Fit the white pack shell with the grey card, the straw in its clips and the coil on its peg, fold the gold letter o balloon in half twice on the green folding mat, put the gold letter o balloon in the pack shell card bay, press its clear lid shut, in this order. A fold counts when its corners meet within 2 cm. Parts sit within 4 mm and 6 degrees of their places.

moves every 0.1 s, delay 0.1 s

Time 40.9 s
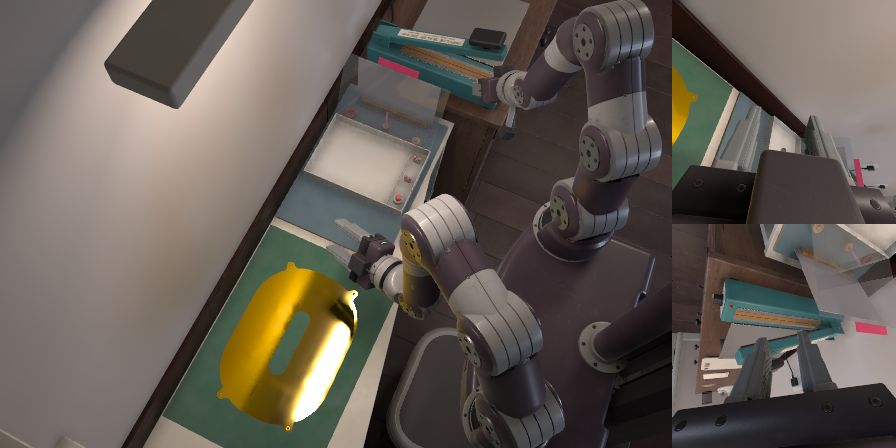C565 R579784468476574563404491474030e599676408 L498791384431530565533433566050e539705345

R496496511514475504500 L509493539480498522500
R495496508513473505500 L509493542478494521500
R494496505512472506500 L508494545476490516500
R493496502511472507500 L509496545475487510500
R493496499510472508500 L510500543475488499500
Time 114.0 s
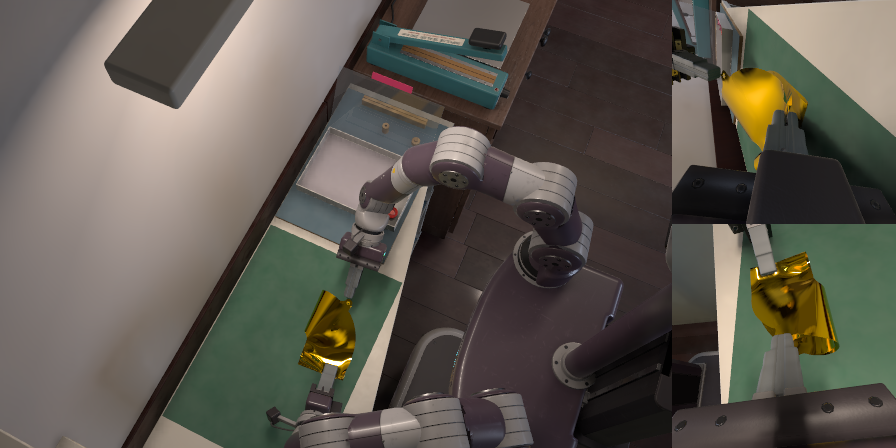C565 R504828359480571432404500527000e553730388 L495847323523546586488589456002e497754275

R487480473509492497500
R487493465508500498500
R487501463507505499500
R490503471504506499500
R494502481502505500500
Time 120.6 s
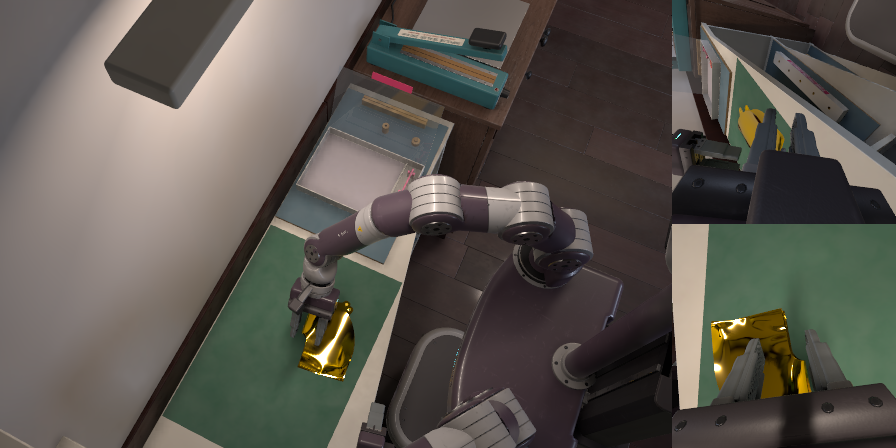C565 R480835341481580443405501532045e541741375 L519835298519560578486580441019e516733258

R486496534499501501500
R489497525
R494498516500500500500
R498498508
hold
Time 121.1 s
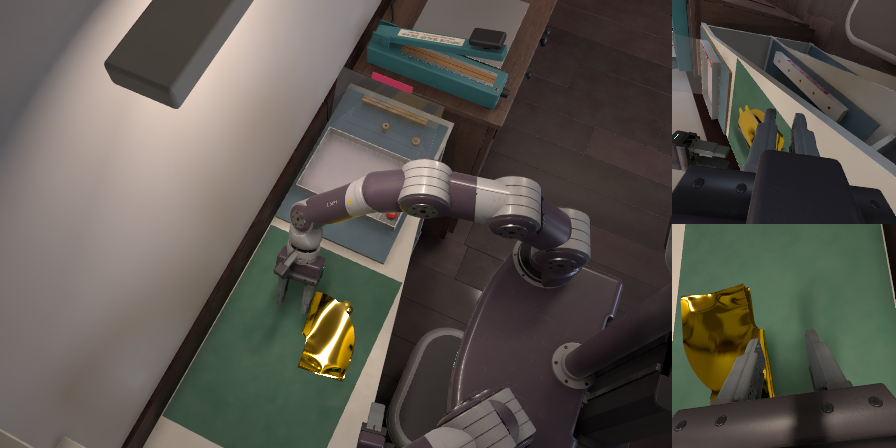C565 R474833355481579442405501532045e539744382 L519835298519560578486580441019e516733258

hold
hold
R500502496500499501460 L502500501501500500531
R500505492500499500460 L502502501
R500510486500498500470 L503504501502499500500
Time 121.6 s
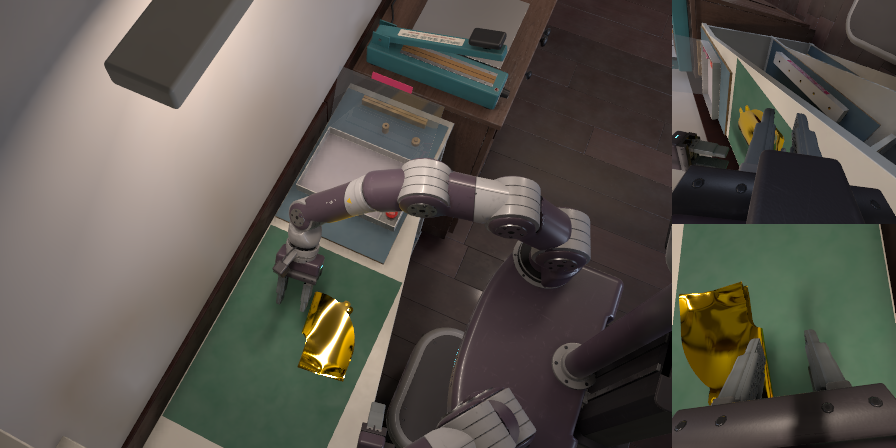C565 R473834353481579442405500531015e538745381 L519835299519559578486580442049e516734257

R499513481500496501500 L504506503503499500500
R499516478500496500500 L504507503503499499500
R499516480500497500500 L504507503503499499500
R502516487 L505507503503499500500
R504515495499499501500 L505507503503500500500
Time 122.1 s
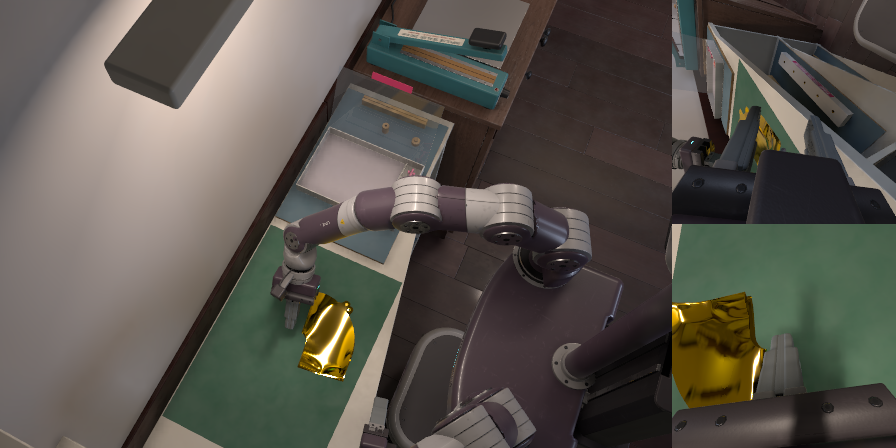C565 R473843343485580441403500525000e534753375 L521839300518555582488584447050e514740254

R509512497 L505507504503500499500
R514509497500500500500 L504507504503499499500
R520504495e503498498 L504508503503499500500e493514493
R524500493 L505507503503499500500e493514493
R527500492 L505507503503499499500
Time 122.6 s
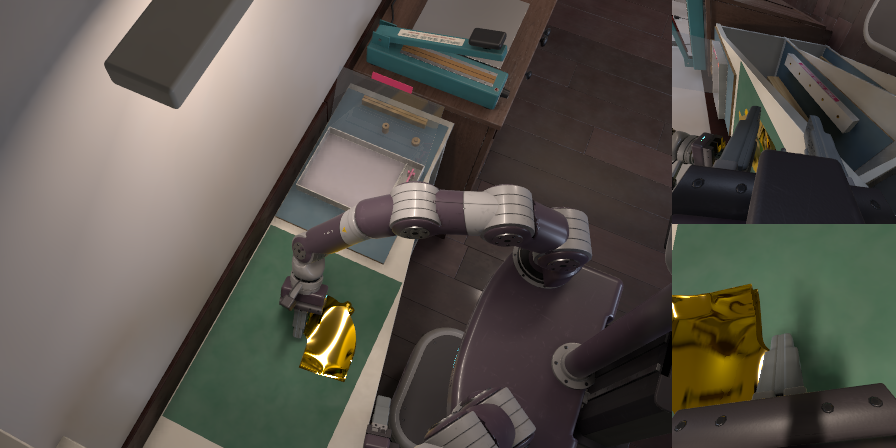C565 R479848341485579441403500525000e537751374 L523844301518549585489587452050e510748251

R527500492 L504506503
R527500492 L503505502501500500500
R526499492 L502502501501500500500
R527500492
R526499492 L501500500
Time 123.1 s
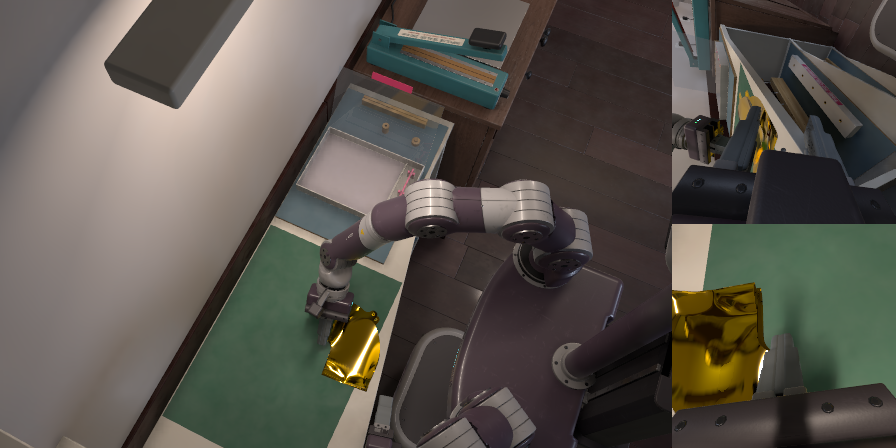C565 R493848337484579441403499525000e543744372 L524847302518546587490589455050e509752250

R525499492
R523500493
R518499495
R512499497
R505499499
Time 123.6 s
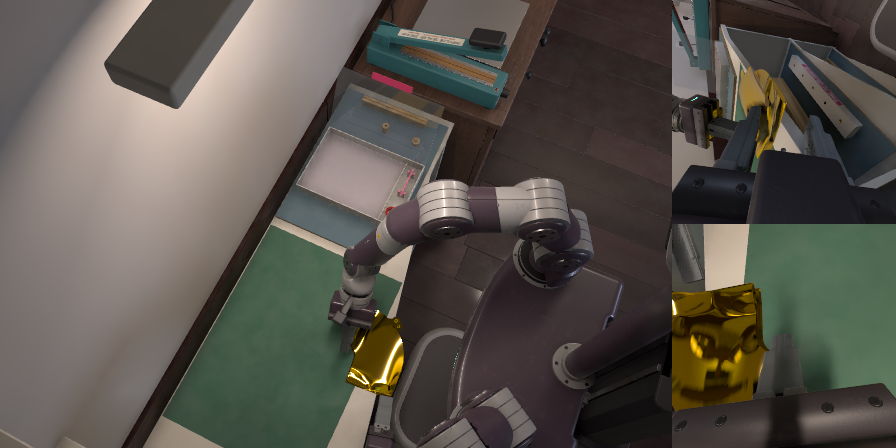C565 R504848333485579441403500525000e547741370 L524847302518546587490589455050e509752249

hold
hold
hold
L502499504
L503499507
L504500511
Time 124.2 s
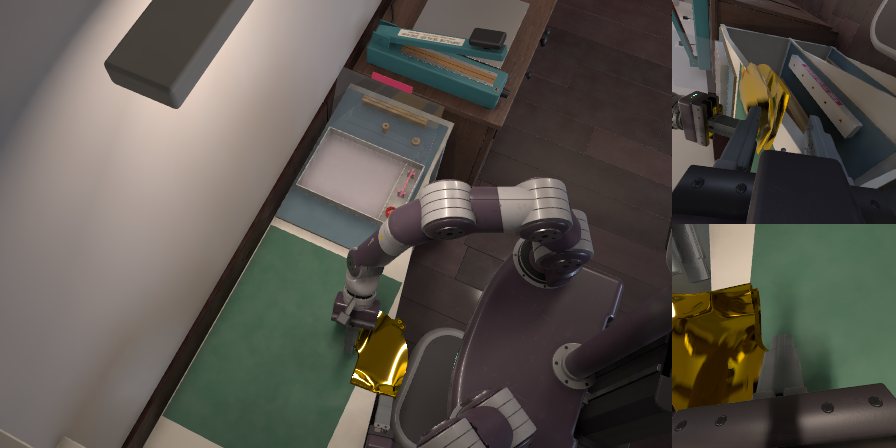C565 R505848333485579441403500525000e547741370 L524847303518546587490589455050e509752251

L505500515
L506499516
L506499515
L505499512
L504499507
